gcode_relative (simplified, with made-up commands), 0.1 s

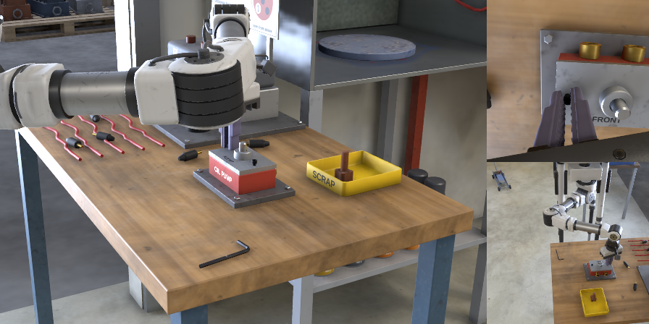R 709 74 73, 1 0 -100, 29 -96 0, 8. Base. Camera 111 -1075 528, 45 82 -36, 88 -48 1

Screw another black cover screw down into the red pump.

G91 G1 X-0.4 Y0.4 Z0.0 A0.0 B0.0 C-12.8 S0.0
